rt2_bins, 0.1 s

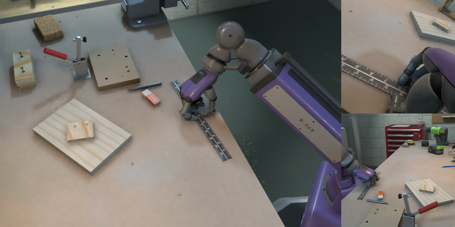R 487 92 -2, -22 18 -96, 63 78 0, 3, tips 17 31 104, 18 64 105, 6 33 80, -8 30 72, -17 30 63. Camera 248 736 761, 30 -61 -74, -89 -45 0

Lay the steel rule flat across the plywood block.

0 128 128 132 128 128 128 255 128 126 129 128 130 129 128 128 127 128 128 127 128 128 127
